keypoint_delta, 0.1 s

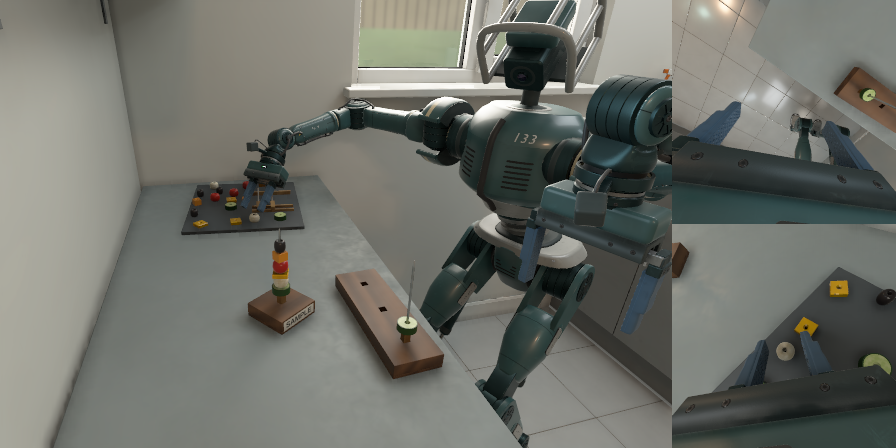R -211 450 1073, -31 71 -64, -90 0 43, 44. L 285 276 417, 0 100 0, -59 0 80, 110. Base. Camera 508, 1 42 91, 100 -3 0

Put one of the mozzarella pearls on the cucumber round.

R501500499 L500500500 B500500500
